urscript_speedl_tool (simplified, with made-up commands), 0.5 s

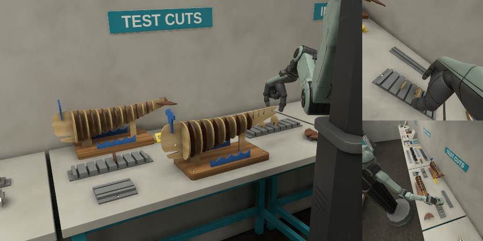R 390 385 1336, -4 100 5, -43 -6 90, 42, tips 19 14 148, 19 98 150, 8 52 89, -13 49 79. Base. Camera 1307, -2 31 95, 100 5 0

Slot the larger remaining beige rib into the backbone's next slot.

speedl(in_tool([-0.043, 0.031, 0.064, 0.00, 0.00, 0.00]), a=5)
rq_move(162)
set_thumb([0.000, 0.000, 0.000])
set_index([0.000, 0.000, 0.000])
set_middle([0.000, 0.000, 0.000])
set_ring([0.000, 0.000, 0.000])
set_base([0.000, 0.000, 0.000])
